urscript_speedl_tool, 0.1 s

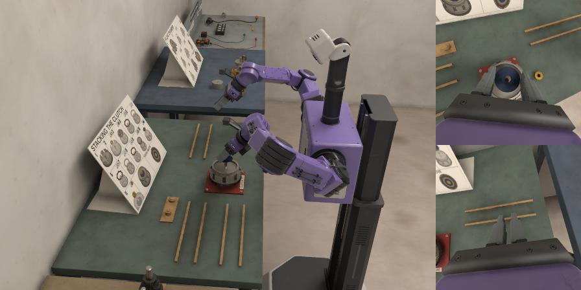R 6 909 1830, -64 77 5, 8 0 100, 14. L 34 939 1475, -51 79 35, 58 1 82, 53. Base. Camera 1065, 0 52 85, 100 -1 0

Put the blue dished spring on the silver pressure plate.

speedl(in_tool([0.000, 0.000, 0.000, 0.00, 0.00, 0.00]), a=5) # right
rq_move(216) # right
speedl(in_tool([-0.044, 0.002, 0.042, 0.00, 0.00, 0.00]), a=5) # left
rq_move(135) # left
set_base([0.000, 0.000, 0.00])
